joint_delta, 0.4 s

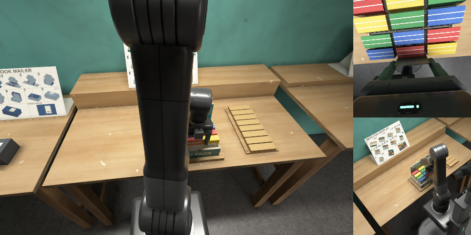R joints 14 18 119 1 44 -15, 329 -130 136, -1 2 -100, 0 -100 -2, 89. Torso joints 473. Base. Head -6 44. Camera -88 -9 698, 71 -8 -70, -11 -99 0

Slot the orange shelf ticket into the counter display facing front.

R491555521494423513491 B500500500 E500500
